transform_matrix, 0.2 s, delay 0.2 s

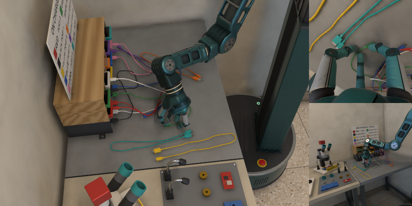R 333 355 26, 4 1 -100, 71 -70 2, 28, tips 0 -24 153, 28 16 152, -9 5 152. Base. Camera 245 1081 1058, 13 -61 -78, -99 -14 -6
matrix: 0.702 0.711 0.037 0.333 0.712 -0.702 0.010 0.355 0.033 0.019 -0.999 0.026; gripper: 0.028; thumb: 0.000 -0.024 0.153; index: 0.028 0.016 0.152; middle: -0.009 0.005 0.152
base: 0.000 0.000 0.000

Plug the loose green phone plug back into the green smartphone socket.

matrix: 0.703 0.711 0.035 0.335 0.711 -0.703 0.008 0.346 0.030 0.019 -0.999 0.023; gripper: 0.029; index: 0.031 0.018 0.152
